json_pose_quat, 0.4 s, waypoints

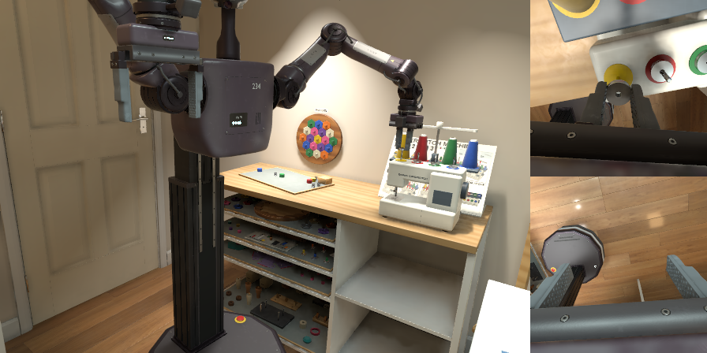R 399 -433 1201, 0 0 -100, 0 -100 0, 110. L 357 606 1028, 0 0 -100, 98 -18 0, 27. Base. Camera 905 -739 1251, -66 71 -25, 73 69 3
{"right": {"position": [0.399, -0.433, 1.201], "rotation": [0.000, -1.000, 0.000, 0.001], "gripper": 0.110}, "left": {"position": [0.357, 0.606, 1.028], "rotation": [0.001, 0.767, 0.642, 0.002], "gripper": 0.027}, "base": [0.000, 0.000, 0.000]}

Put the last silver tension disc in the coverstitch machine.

{"right": {"rotation": [0.001, -1.000, 0.000, 0.000]}, "left": {"position": [0.358, 0.606, 1.022], "rotation": [-0.003, 0.767, 0.642, 0.000], "gripper": 0.023}}
